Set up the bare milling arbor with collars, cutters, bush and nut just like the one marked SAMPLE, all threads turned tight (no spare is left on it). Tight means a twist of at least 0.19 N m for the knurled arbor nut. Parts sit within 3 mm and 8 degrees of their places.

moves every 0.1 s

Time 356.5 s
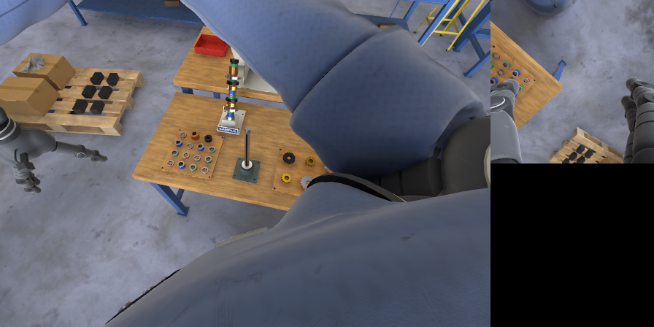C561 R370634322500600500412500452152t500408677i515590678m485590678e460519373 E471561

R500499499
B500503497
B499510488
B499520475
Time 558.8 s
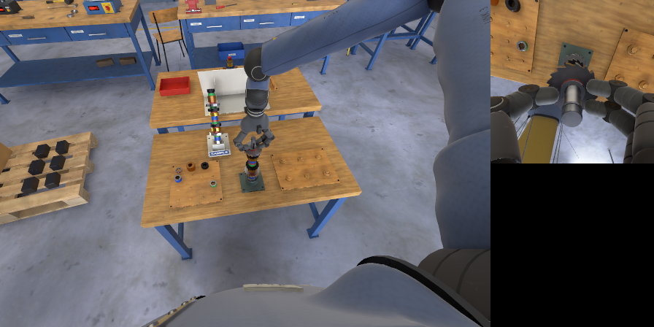C553 R508664401498600500594502534035t500471659i515528660m485528660e598520376 E489552

R496492509500503500500t500497500i500503500m500503500
R492486520500507499500t500496500i500505500m500504500e492495502
R485489532500512499500t500491504i500511507m500511507e481499506
R477497540500516500500t500491506m500509507e472508510
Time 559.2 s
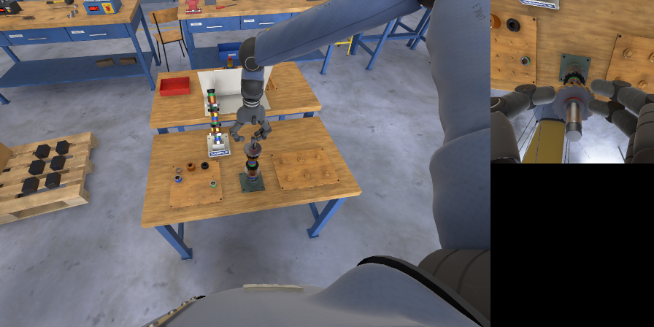C553 R503660412498600499598502520049t500464661i515535664m485535664e594519378 E489552

R471507539500518500500e467516512
R468513533501519500500
R467518524501519499500
R466520517501519499500
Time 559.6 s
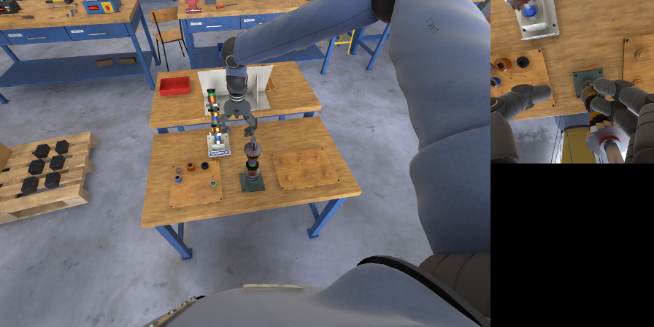C553 R490667425499600499600501491057t500460665i515539667m485539667e578527382 E489552

R465522511502519500500
R465523506502519500500
R466523503501519500500t500500501
R466523500501519500500
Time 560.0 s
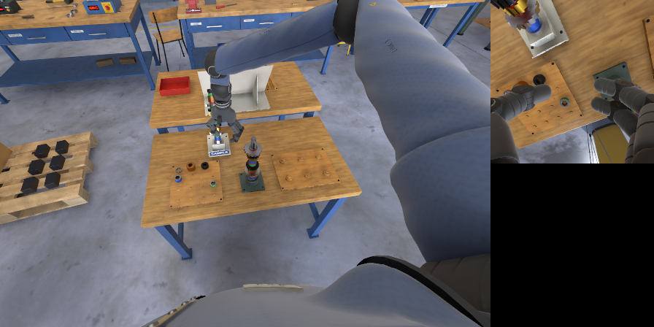C553 R475678429500600499593500462057t500459665i515539667m485539667e563539386 E489552

R466523497501519500500
R466524495501519500500
R466523494501519501500
R465523493501519501500e467527499
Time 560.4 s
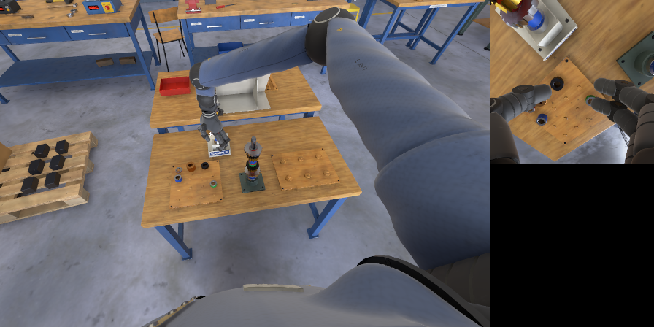C553 R460689427500600500577500436057t500459666i515539667m485539667e550552386 E489552

R465523492501519500500
R464524491501519500500
R463526490500519500500
R462527490500518500500
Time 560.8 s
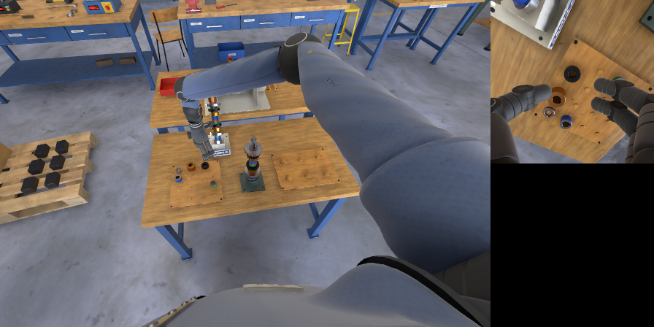C553 R445700424500600499555499417057t500459666i515539667m485539667e535564384 E489552

R460528490501518500500
R460528490501517500500
R466523493501513500500
R474517496501509500500
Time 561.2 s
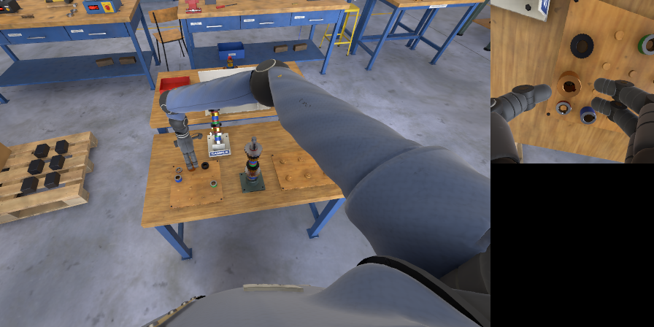C553 R430711421501600499536499407057t500459666i515539667m485539667e517577378 E489552

R487508499501505501500
hold
hold
R500498499
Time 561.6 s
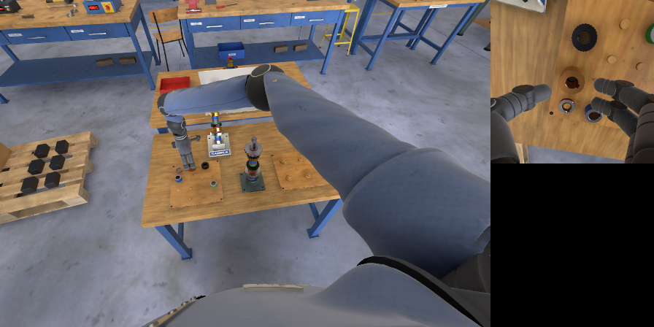C553 R427714421500600499532500405057t500459666i515539667m485539667e514580377 E489552

hold
hold
R499508499
R500517498501499499500
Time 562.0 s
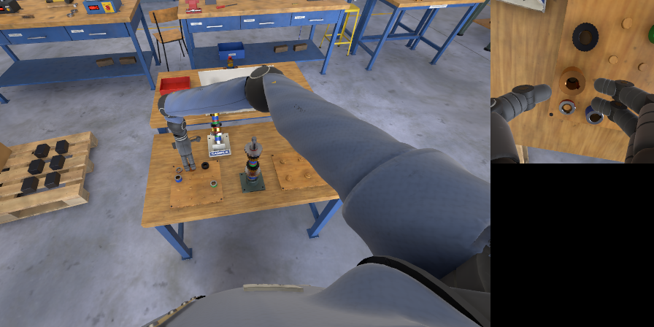C553 R427717421500600500532500405057t500459666i515539667m485539667e514581377 E489552

R500520498
R499518498501500500500t500502496i500498496m500498496
R500516499t500502499i500499500m500499500
R500511499t500506498i500496500m500496500
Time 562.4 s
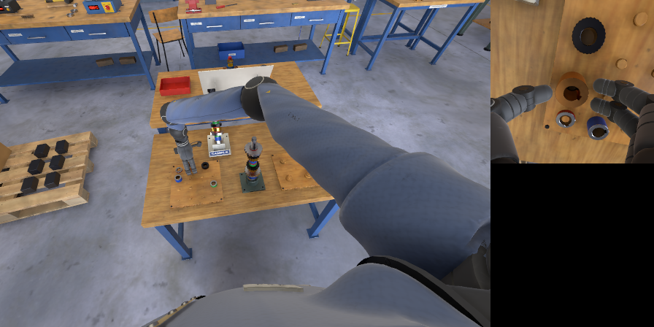C553 R427725421500600500532500405054t500461664i515538665m485538665e511586374 E489552

R500505499t500501500i500499500m500499500
Rt500503500i500496498m500496498
Rt500505499i500494497m500494497
Rt500498499i500499495m500499495
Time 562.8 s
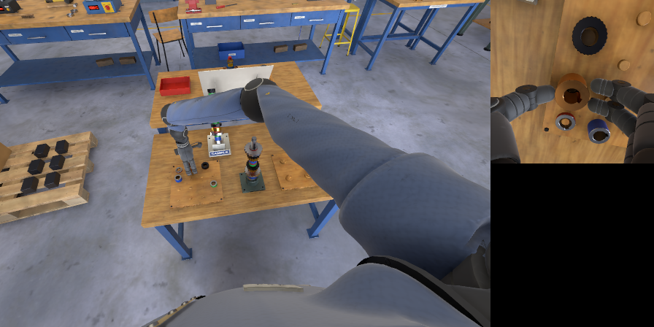C553 R427726421500600501532501405044t500466663i515533663m485532663e510587374 E489552

Rt500507495i500493496m500493496
Rt500495501i500492498m500492498
Ri500494499m500494499
Rt500496500i500500499m500500499
